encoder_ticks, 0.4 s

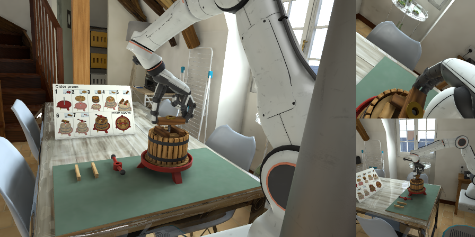R joints -13 25 87 -66 93 83, 660 -6 232, 1 -1 -100, 7 -100 1, 107, tips 21 1 177, 34 129 178, 9 129 178, -15 60 80, -31 59 72. Torso joints 461. Base. Camera -160 338 463, 88 -40 -25, -39 -92 9
1903,2329,3036,1296,3105,2992,107,21,1,177,34,129,178,9,129,178,-15,60,80,-31,59,72,461,0,0,2048

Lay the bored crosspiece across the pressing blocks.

1903,2340,3054,1303,3079,3021,92,22,19,178,33,122,179,9,120,177,-15,61,79,-30,59,72,461,0,0,2048
